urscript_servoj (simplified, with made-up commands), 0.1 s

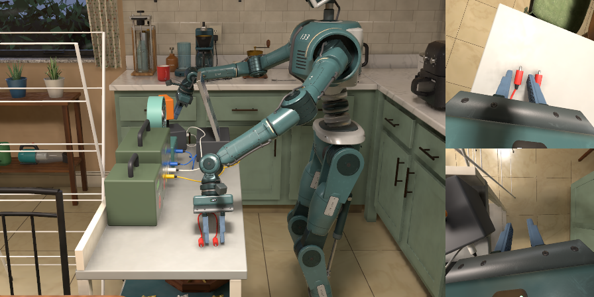R joints 55 40 -54 60 -130 64 3, 638 -393 910, 41 -10 -91, 17 -97 18, 30. L joints 53 58 -82 52 -122 62 104, 441 626 815, -4 46 -89, 100 9 0, 31. Torso joints 488. Base. Camera 417 1870 1494, 0 -95 -31, -100 0 0
right: servoj([0.9541, 0.7044, -0.9454, 1.0447, -2.2611, 1.1140, 0.0538])
right: rq_move(184)
left: servoj([0.9192, 1.0046, -1.4364, 0.9075, -2.1353, 1.0853, 1.8211])
left: rq_move(182)
set_torso([0.488])
set_base([0.000, 0.000, 0.0000])

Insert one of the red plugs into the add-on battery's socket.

right: servoj([0.9555, 0.7023, -0.9460, 1.0428, -2.2620, 1.1150, 0.0539])
left: servoj([0.9158, 0.9980, -1.4373, 0.8971, -2.1349, 1.0792, 1.8202])
left: rq_move(254)
